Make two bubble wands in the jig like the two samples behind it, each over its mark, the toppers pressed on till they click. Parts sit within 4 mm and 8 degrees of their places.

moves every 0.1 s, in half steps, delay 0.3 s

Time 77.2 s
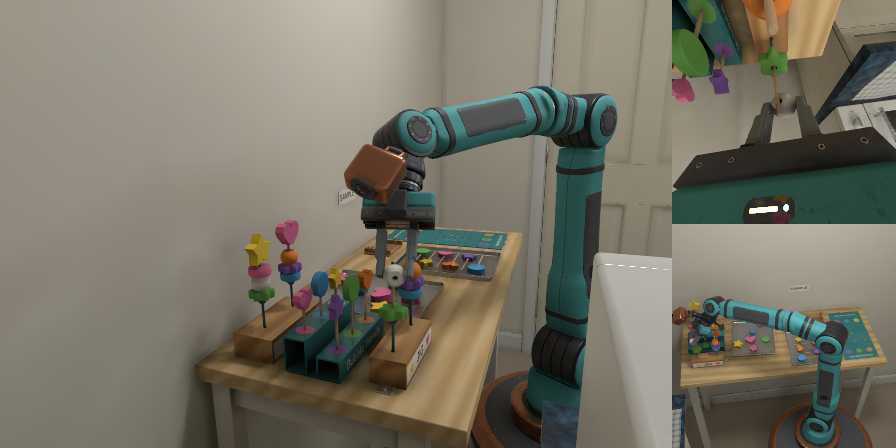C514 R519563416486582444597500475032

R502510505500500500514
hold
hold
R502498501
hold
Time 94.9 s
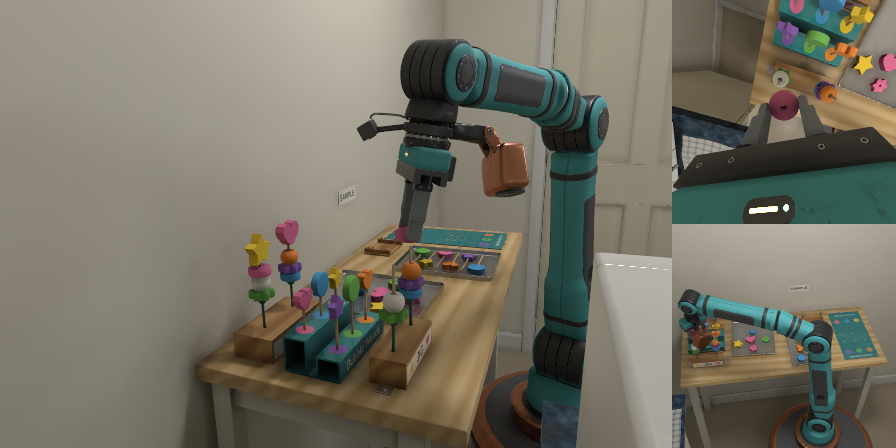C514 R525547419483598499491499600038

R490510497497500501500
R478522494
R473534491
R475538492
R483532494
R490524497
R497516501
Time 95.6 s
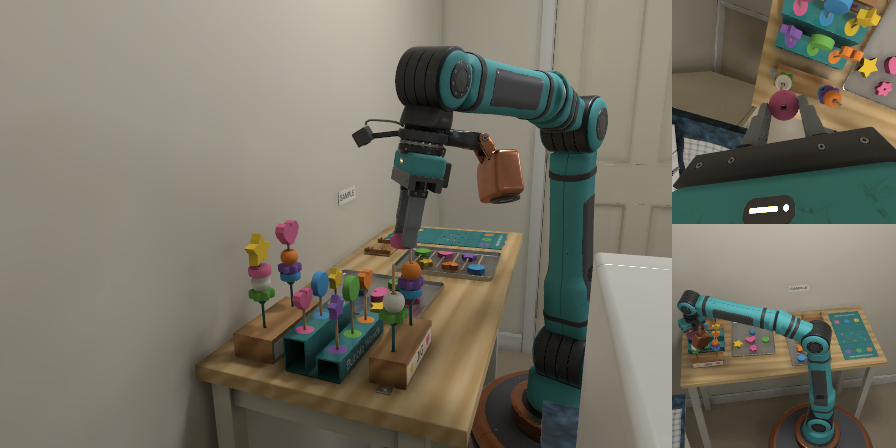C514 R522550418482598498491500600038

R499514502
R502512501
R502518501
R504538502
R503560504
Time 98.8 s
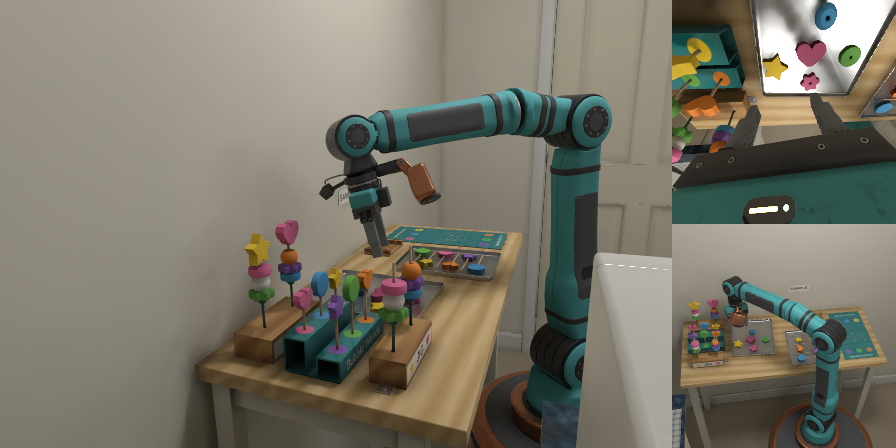C514 R520573482526596493524501597069

R503556517
hold
R503508504501502498500
hold
hold
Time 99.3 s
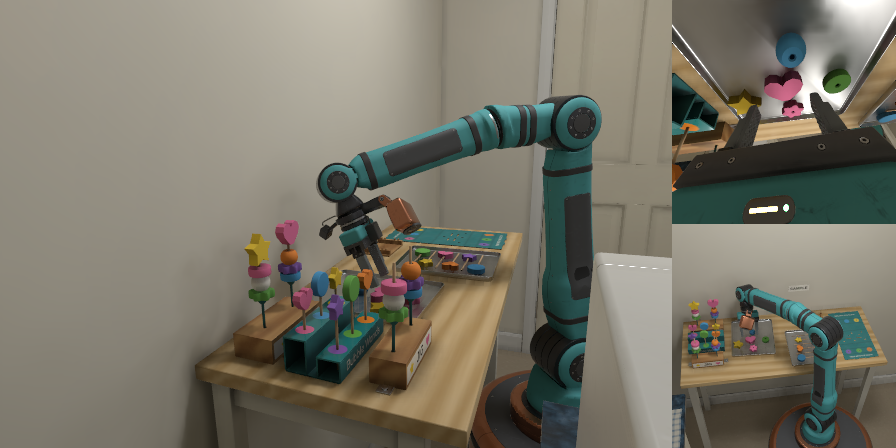C514 R520593495539591485536500593069

hold
R503508499
R505520498498502499500
R505532498
R505536498
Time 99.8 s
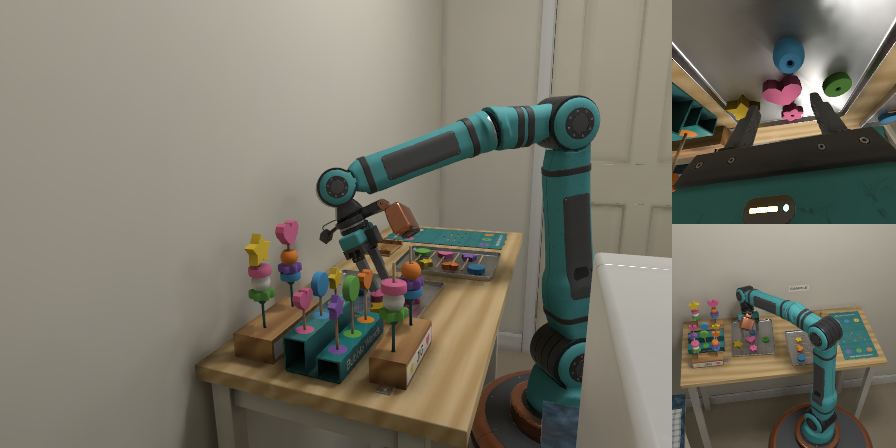C514 R520594495539591485537500593069

R504530500
R504520502
hold
R502502501
hold
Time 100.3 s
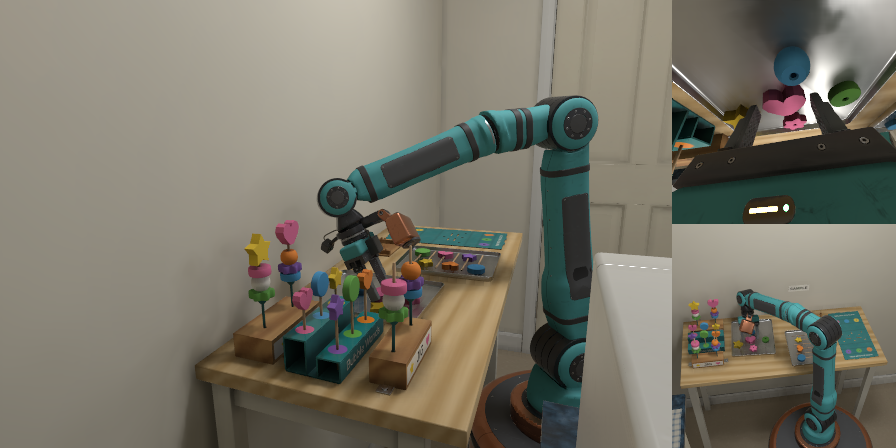C514 R521600494540590484537500593069

R502498501500500500493
hold
hold
R502498501499500502493
hold
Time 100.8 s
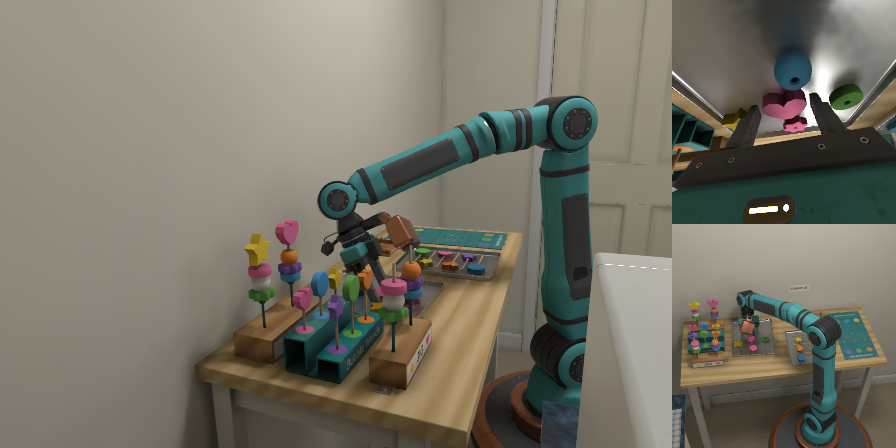C514 R521601495540590484537500593062

R502498501499500502493
hold
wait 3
R502474501503500504500
R500446500505500509500
R498404499511502528500
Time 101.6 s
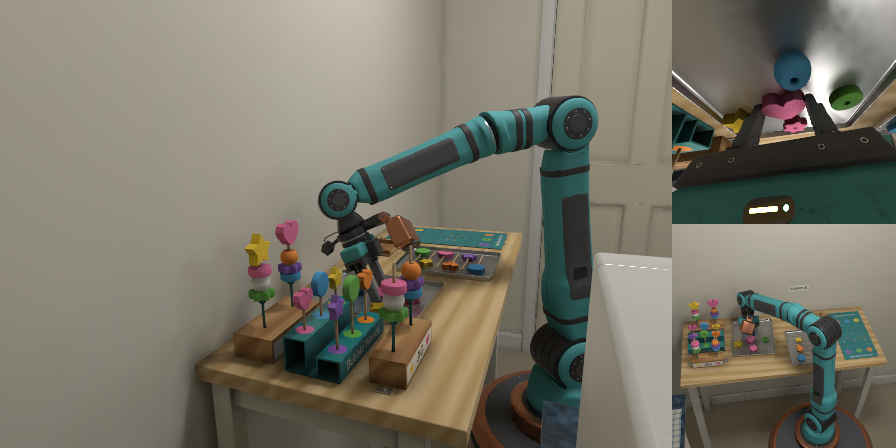C514 R521601495539591483538501593056

R495374497518502546500
R491354491525502563500
R493346483528502571500
R493346468529502574500
R498350454527502573500
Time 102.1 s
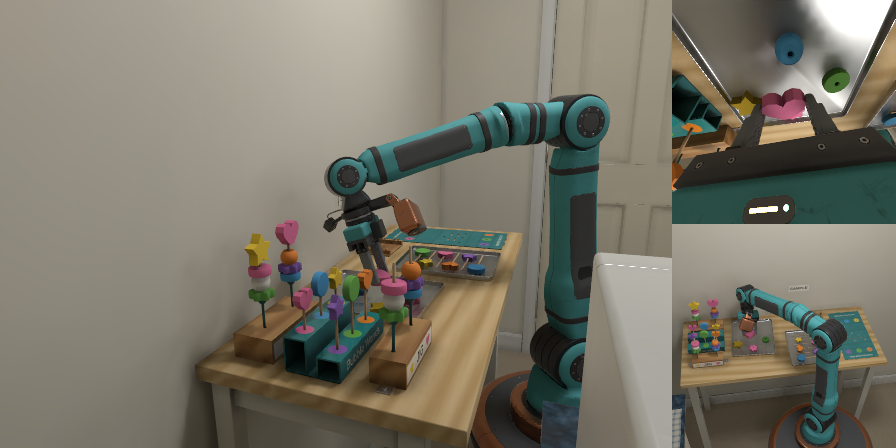C514 R520588494526596489538500592056

R503356435527502573500
R509368418528502571500
R514388398528500571500
R519408387527500569500
R522432377528500567500
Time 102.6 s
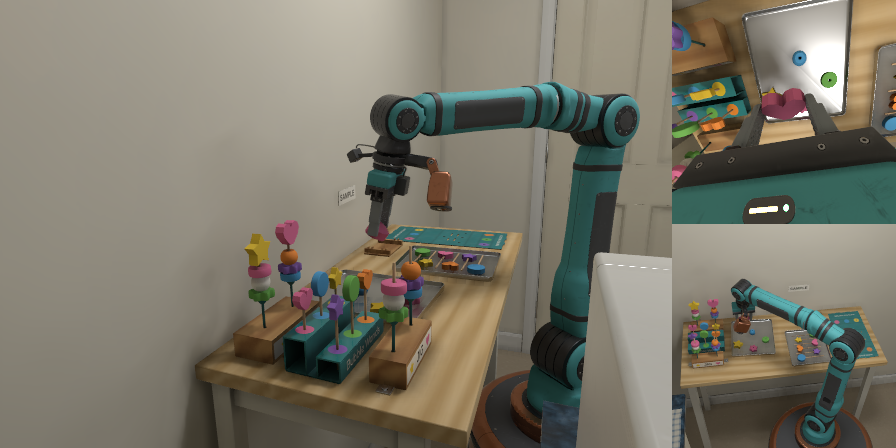C514 R519560487479597510540500592056

R524450372526500566500
R527468366528500567500
R530482361529500569500
R529492372525500563500
R524500396519500552500
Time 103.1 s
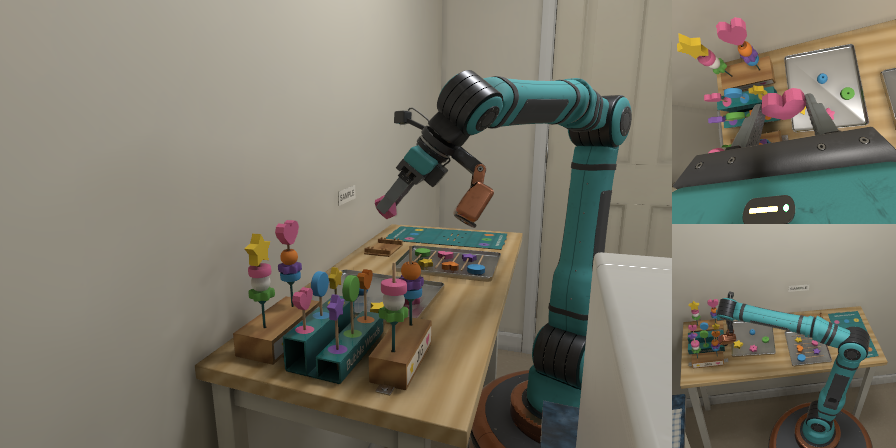C514 R522545464440575528541499591056

R518502431512500535500
hold
hold
hold
hold
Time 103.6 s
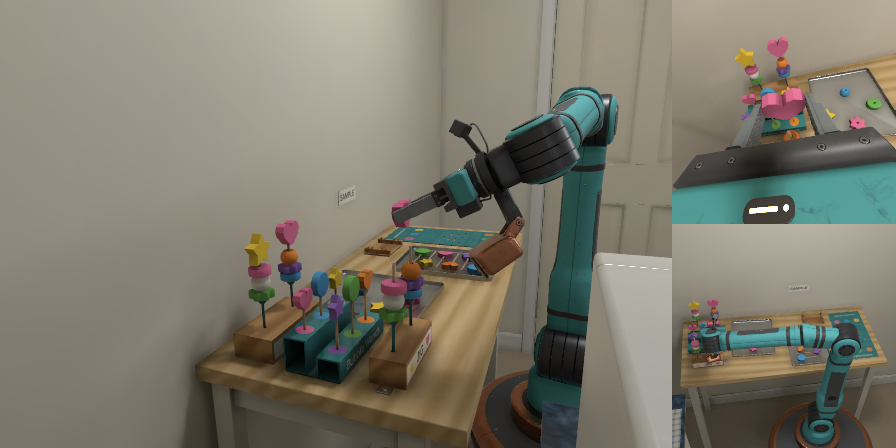C514 R526544443418544537541500591056

R504500502
R507514499
R513530495501498498500
R516536494
R516534494
R512522497500500500500
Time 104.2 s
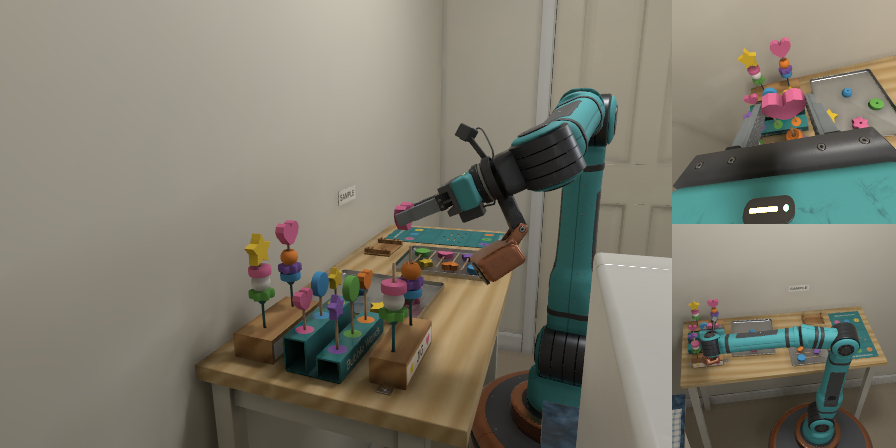C514 R526545442418543537541500591056

R510514498
R506510501
R504508502
R504508502
R504508502
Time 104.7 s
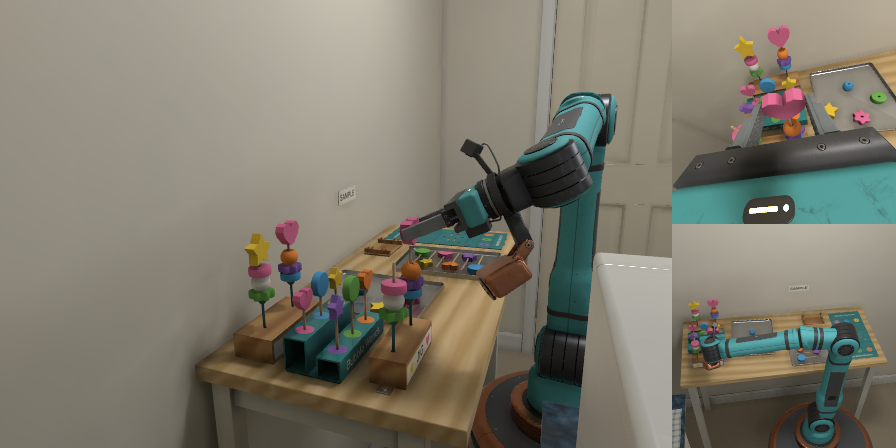C514 R528551441418543537541500591056

R504512502
R504512502
R504510502
hold
hold
